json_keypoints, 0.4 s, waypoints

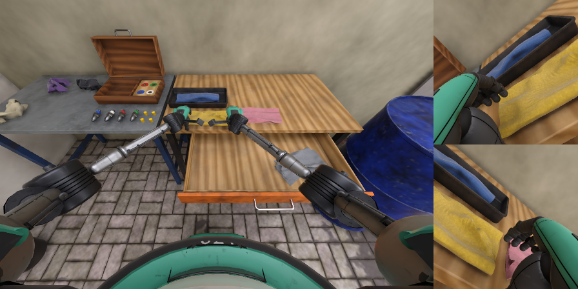R 668 -67 847, 38 -1 -93, 93 1 38, 79, tips 15 0 124, 21 94 125, 4 94 125, -13 94 122, -27 93 108. L 671 151 846, 37 0 -93, -93 1 -37, 79, tips 15 0 124, 21 -94 125, 4 -93 125, -13 -95 122, -27 -96 107. Base. Head 0 49. Camera 101 0 1370, 62 0 -79, 0 -100 0
{"right": {"points": [622.8, -65.8, 958.2, 622.5, -67.2, 828.4, 714.0, -66.4, 865.8], "thumb": [14.7, -0.1, 124.1], "index": [21.0, 93.6, 125.3], "middle": [3.7, 93.8, 125.2], "ring": [-13.0, 94.2, 121.8], "little": [-27.2, 93.3, 107.7]}, "left": {"points": [626.5, 151.1, 957.6, 625.0, 151.1, 827.9, 716.7, 150.0, 864.3], "thumb": [14.7, 0.1, 124.4], "index": [21.0, -93.6, 125.4], "middle": [4.1, -93.4, 124.8], "ring": [-12.6, -94.6, 121.9], "little": [-27.5, -95.6, 106.8]}, "base": [0.0, 0.0, 0.000], "head": [0.001, 0.852]}

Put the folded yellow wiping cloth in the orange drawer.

{"right": {"points": [624.9, -59.5, 955.1, 625.2, -61.0, 826.1, 713.4, -60.2, 861.3], "thumb": [14.7, 2.9, 124.1], "index": [21.0, 92.6, 125.3], "middle": [3.7, 92.8, 125.2], "ring": [-13.0, 90.2, 121.8], "little": [-27.2, 92.3, 108.7]}, "left": {"points": [629.4, 157.3, 955.8, 627.7, 157.2, 826.9, 715.8, 156.3, 860.2], "thumb": [14.7, -3.9, 124.4], "index": [21.0, -91.6, 125.4], "middle": [4.1, -92.4, 124.8], "ring": [-12.6, -92.6, 121.9], "little": [-27.5, -93.6, 107.8]}, "base": [0.0, 0.2, 0.000]}
